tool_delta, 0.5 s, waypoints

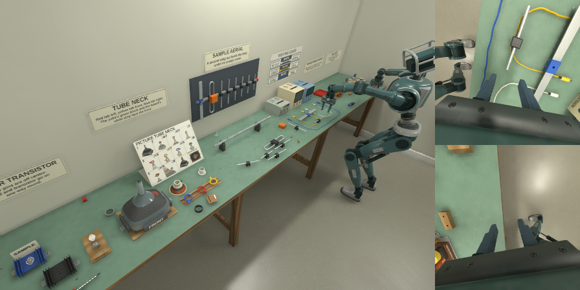R 1634 1012 2299, 0 100 0, 79 0 -62, 44. L 984 1011 1883, 0 100 1, -72 -1 70, 48. Base. Camera 1113, 1 60 80, 100 -1 0

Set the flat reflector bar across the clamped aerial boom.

R500500500 L500500500 B603549483
